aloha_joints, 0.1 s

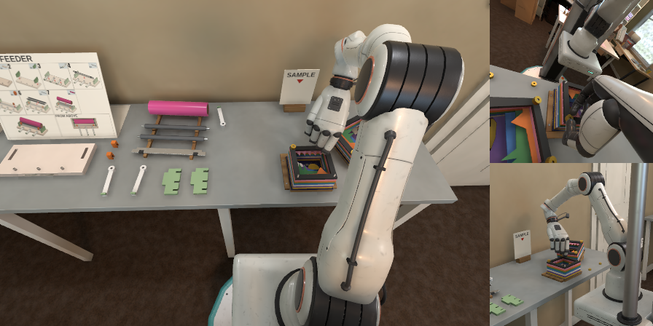R joints 14 33 85 -36 122 147, 521 -115 862, 0 -1 -100, -91 41 -1, 0, tips 23 51 154, 26 82 156, 9 62 99, -14 58 88, -31 57 79. Torso joints 417. Base. Head 0 54. Camera 15 156 1473, 58 0 -81, 0 -100 0
[0.243, 0.579, 1.478, -0.636, 2.126, 2.570, 0.00, 0.023, 0.051, 0.154, 0.026, 0.082, 0.156, 0.009, 0.062, 0.099, -0.014, 0.058, 0.088, -0.031, 0.057, 0.079, 0.417, 0.000, 0.000, 0.000, -0.001, 0.949]

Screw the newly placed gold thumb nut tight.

[0.323, 0.562, 1.512, -0.432, 2.038, 2.831, 0.00, 0.023, 0.050, 0.154, 0.026, 0.083, 0.156, 0.009, 0.062, 0.099, -0.014, 0.058, 0.088, -0.030, 0.057, 0.079, 0.416, 0.000, 0.000, 0.000, -0.001, 0.948]
